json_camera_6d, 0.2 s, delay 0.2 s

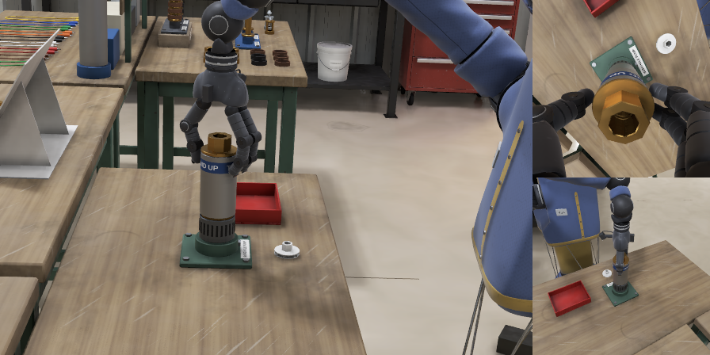R -93 -36 1709, -5 94 34, 85 22 -48, 74, tips 0 -49 176, 15 47 178, -15 47 178. Camera 750, 5 -94 -34
{"arm": {"position": [-0.093, -0.036, 1.709], "rotation": [0.524, -0.262, 0.811, 0.851, 0.216, -0.480], "gripper": 0.074, "thumb": [0.000, -0.049, 0.176], "index": [0.015, 0.047, 0.178], "middle": [-0.015, 0.047, 0.178]}}

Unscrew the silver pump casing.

{"arm": {"position": [-0.091, -0.036, 1.711], "rotation": [0.978, -0.029, 0.207, 0.205, 0.343, -0.917], "gripper": 0.074, "thumb": [0.000, -0.049, 0.176], "index": [0.015, 0.048, 0.178], "middle": [-0.015, 0.048, 0.178]}}
